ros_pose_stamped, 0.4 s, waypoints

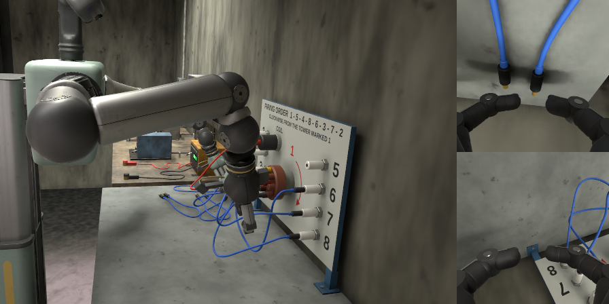R 442 -429 257, 21 34 -92, -1 94 35, 24, tips 0 -22 128, 23 103 129, 0 20 131, -23 103 129. L 665 492 38, 43 -10 -90, 7 99 -8, 24, tips 0 22 129, 23 -102 129, 0 -20 130, -23 -101 131. Base. Camera 175 -1183 602, 28 93 -23, 96 -27 6
right_pose: {position: {x: 0.4422, y: -0.4287, z: 0.2567}, orientation: {x: 0.012, y: 0.979, z: 0.176, w: 0.105}}
right_gripper: {position: 0.0240}
right_thumb: {thumb_x: 0.0000, thumb_y: -0.0218, thumb_z: 0.1285}
right_index: {index_x: 0.0230, index_y: 0.1029, index_z: 0.1287}
right_middle: {middle_x: 0.0000, middle_y: 0.0199, middle_z: 0.1306}
right_ring: {ring_x: -0.0230, ring_y: 0.1028, ring_z: 0.1289}
left_pose: {position: {x: 0.6647, y: 0.4921, z: 0.0375}, orientation: {x: 0.024, y: 0.974, z: -0.048, w: 0.222}}
left_gripper: {position: 0.0244}
left_thumb: {thumb_x: 0.0000, thumb_y: 0.0222, thumb_z: 0.1291}
left_index: {index_x: 0.0230, index_y: -0.1024, index_z: 0.1293}
left_middle: {middle_x: 0.0000, middle_y: -0.0199, middle_z: 0.1302}
left_ring: {ring_x: -0.0230, ring_y: -0.1005, ring_z: 0.1311}
base: {forward: 0.0000, left: 0.0000, turn_left: 0.000}

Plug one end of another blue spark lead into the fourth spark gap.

right_pose: {position: {x: 0.4415, y: -0.4275, z: 0.2571}, orientation: {x: 0.013, y: 0.979, z: 0.176, w: 0.105}}
right_thumb: {thumb_x: 0.0000, thumb_y: -0.0217, thumb_z: 0.1285}
right_index: {index_x: 0.0230, index_y: 0.1038, index_z: 0.1285}
right_middle: {middle_x: 0.0000, middle_y: 0.0203, middle_z: 0.1308}
right_ring: {ring_x: -0.0230, ring_y: 0.1028, ring_z: 0.1290}
left_pose: {position: {x: 0.6684, y: 0.5012, z: 0.0020}, orientation: {x: 0.040, y: 0.966, z: -0.055, w: 0.250}}
left_gripper: {position: 0.0243}
left_thumb: {thumb_x: 0.0000, thumb_y: 0.0224, thumb_z: 0.1290}
left_index: {index_x: 0.0230, index_y: -0.1023, index_z: 0.1295}
left_middle: {middle_x: 0.0000, middle_y: -0.0198, middle_z: 0.1303}
left_ring: {ring_x: -0.0230, ring_y: -0.1032, ring_z: 0.1284}
base: {forward: 0.0002, left: 0.0000, turn_left: 0.000}
